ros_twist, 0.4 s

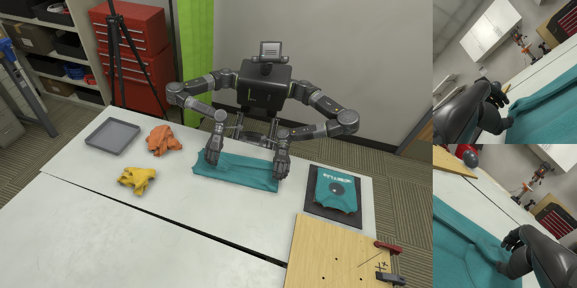R 594 -149 52, 28 0 -96, 96 -1 28, 30, tips 15 24 125, 21 69 125, 4 70 125, -13 70 121, -28 72 109. L 605 149 43, 68 0 -74, -74 0 -68, 26, tips 15 -26 125, 21 -67 126, 4 -67 125, -13 -68 122, -28 -70 110. Base. Camera 1369 29 1026, -67 -15 -73, -25 97 2

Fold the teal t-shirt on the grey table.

right_twist: {linear: {x: 0.014, y: 0.003, z: 0.007}, angular: {x: 0.00, y: 0.24, z: 0.00}}
right_gripper: {position: 0.031}
right_thumb: {thumb_x: 0.000, thumb_y: 0.000, thumb_z: 0.000}
right_index: {index_x: 0.000, index_y: 0.000, index_z: 0.000}
right_middle: {middle_x: 0.000, middle_y: 0.000, middle_z: 0.000}
right_ring: {ring_x: 0.000, ring_y: 0.000, ring_z: 0.000}
right_little: {little_x: 0.000, little_y: 0.000, little_z: 0.000}
left_twist: {linear: {x: -0.029, y: 0.000, z: 0.023}, angular: {x: 0.00, y: 0.28, z: 0.00}}
left_gripper: {position: 0.026}
left_thumb: {thumb_x: 0.000, thumb_y: 0.000, thumb_z: 0.000}
left_index: {index_x: 0.000, index_y: 0.000, index_z: 0.000}
left_middle: {middle_x: 0.000, middle_y: 0.000, middle_z: 0.000}
left_ring: {ring_x: 0.000, ring_y: 0.000, ring_z: 0.000}
left_little: {little_x: 0.000, little_y: 0.000, little_z: 0.000}
cmd_vel: {linear: {x: 0.000, y: 0.000}, angular: {z: 0.000}}
